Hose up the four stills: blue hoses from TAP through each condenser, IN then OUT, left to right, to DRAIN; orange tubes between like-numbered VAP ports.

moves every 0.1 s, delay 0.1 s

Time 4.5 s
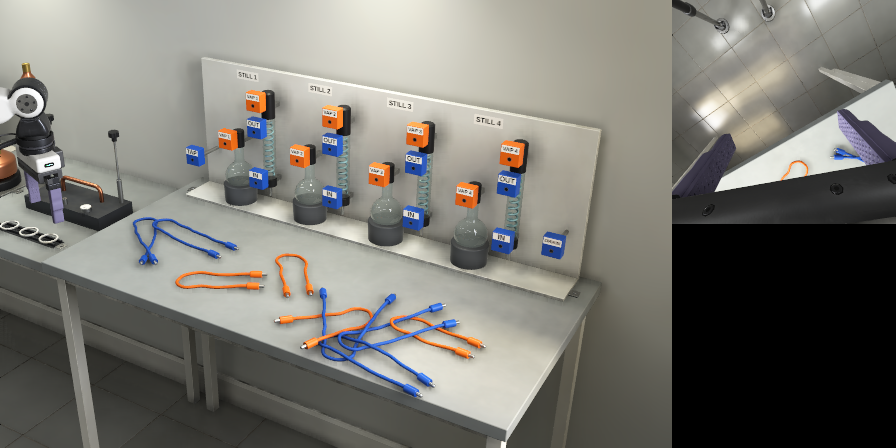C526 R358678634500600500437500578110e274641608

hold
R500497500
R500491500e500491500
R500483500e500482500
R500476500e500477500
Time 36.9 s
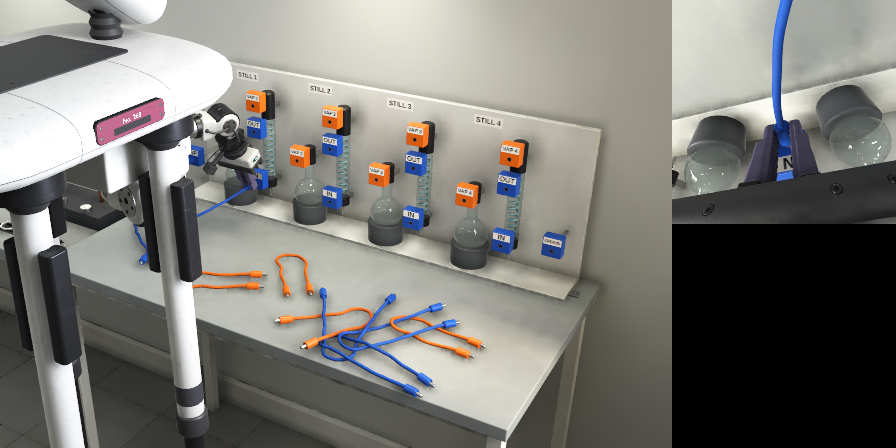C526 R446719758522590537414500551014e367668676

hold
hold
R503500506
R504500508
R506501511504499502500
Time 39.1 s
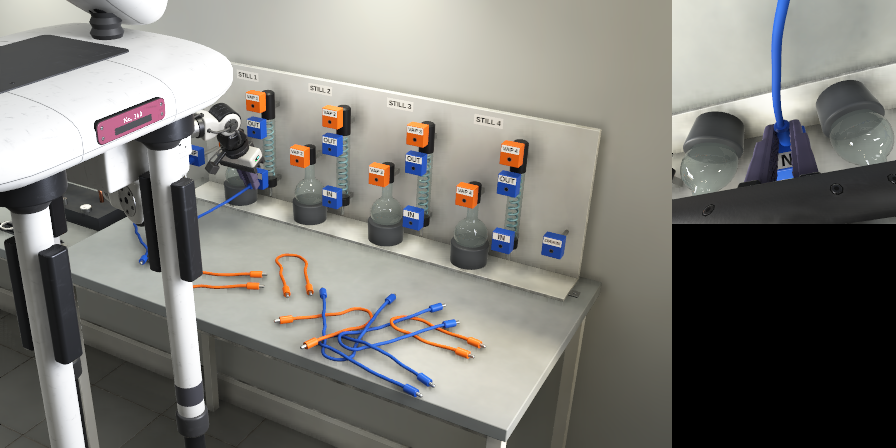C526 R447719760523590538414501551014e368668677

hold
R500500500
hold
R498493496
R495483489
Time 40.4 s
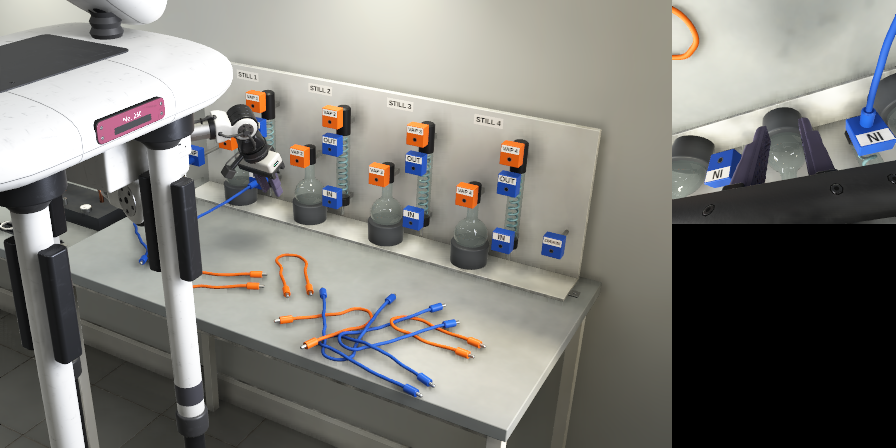C526 R465712734526590535420500559032e367665677

R539506462500506500500e521502513
R539505462500506499500e524503513
R539505462500506499500e526504513
R539505462500506500500e530504514
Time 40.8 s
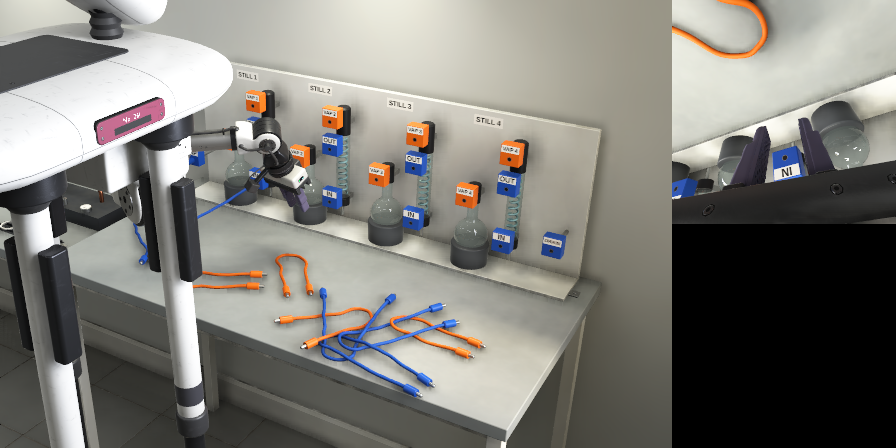C526 R482715718530590533425500566032e376666682

R539505462500506500500e533504514
R539505462499506500500e535505513
R539505462500506500500e538505512
R538506462500506500500e541505510
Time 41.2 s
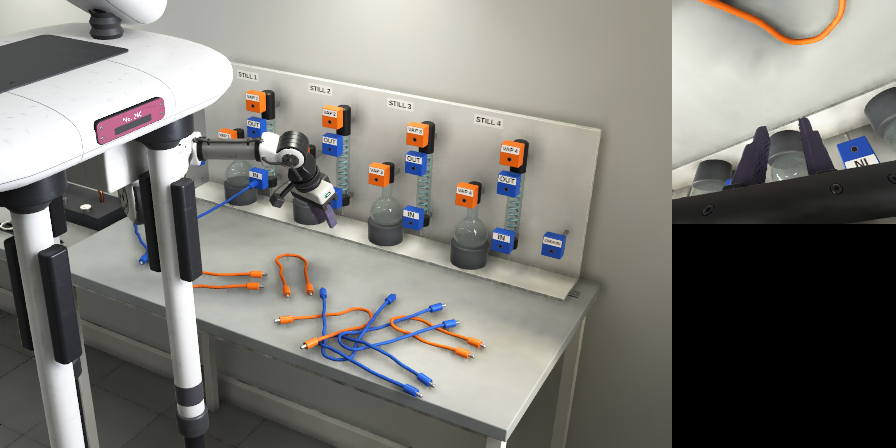C526 R499717701532590530431500573032e391668688

R539506462500506499500e542505508
R539505462500505499500e543503507
R539505462500505500500
R539505462500506500500
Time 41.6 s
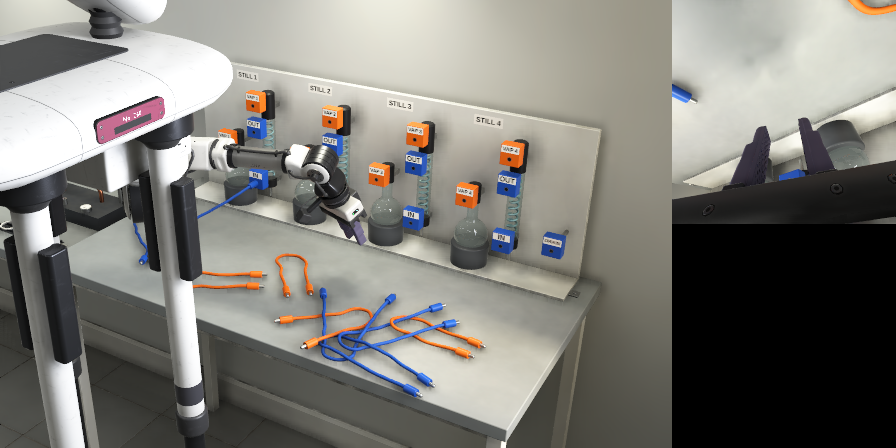C526 R517720685535589527438500578032e409670692

R539505462500506500500e547504499
R538504463500506500500e547502496
R539504463500506499500e547503493
R539505462500506499500e547504490
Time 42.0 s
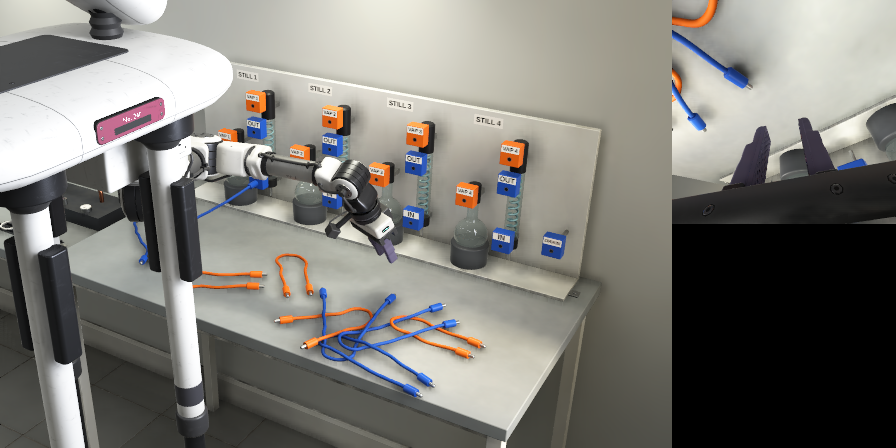C526 R534722668537590524445500583032e430671692

R539506462500506500500e547504487
R538506462500506500500e546503484
R530511470500505499500e534505486
R519518482500503499500e519508490
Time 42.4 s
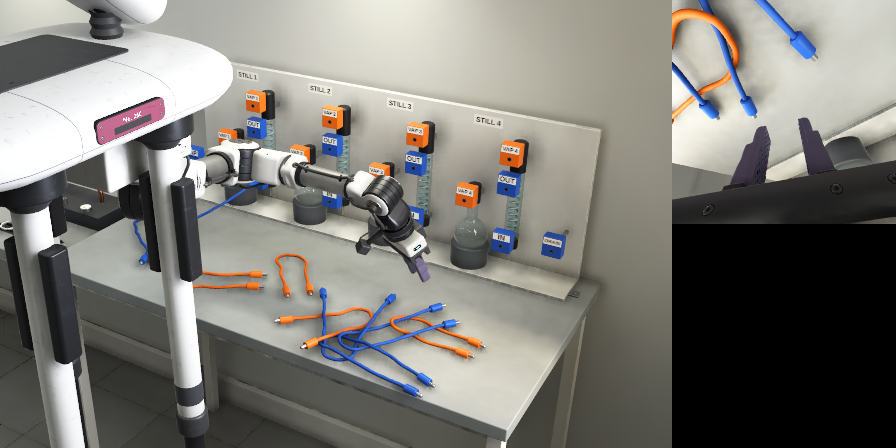C526 R551724652539590521453500588032e451673687

R509515492
R503507497
hold
hold
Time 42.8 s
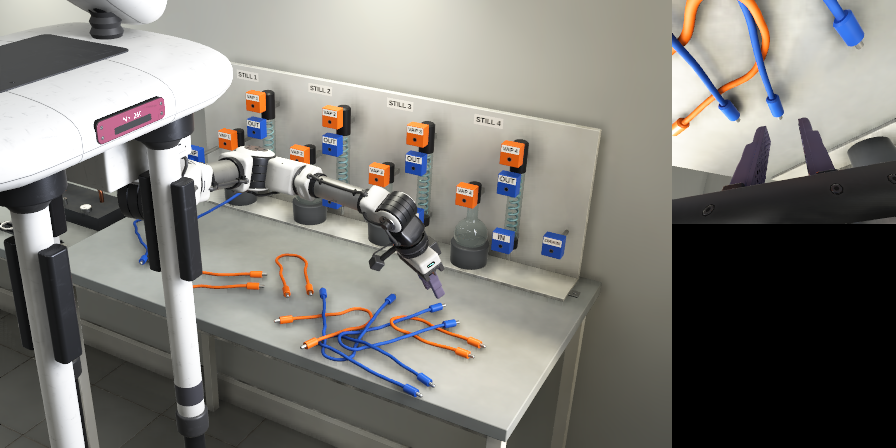C526 R556730647540589520455500589032e457675684

R500507499500500499500
R502516497500499499500
R502520497
R501520497500499499500
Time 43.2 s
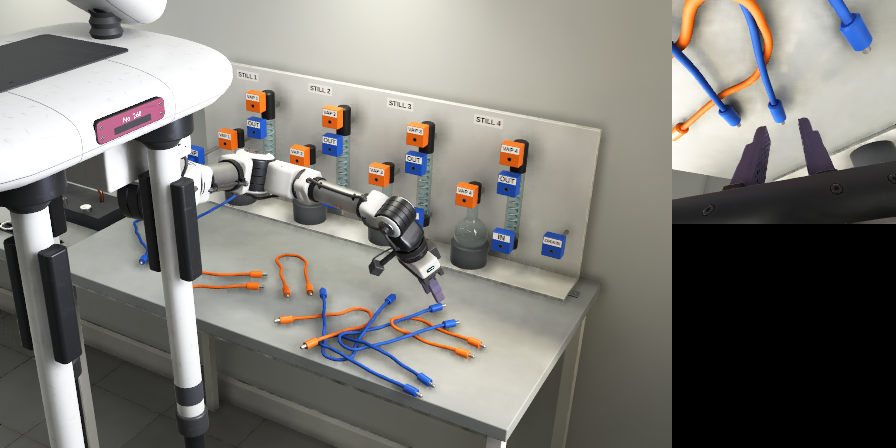C526 R557733646541589520454501589032e457677683

R501517498
R500512499
R500506500
Re501497501
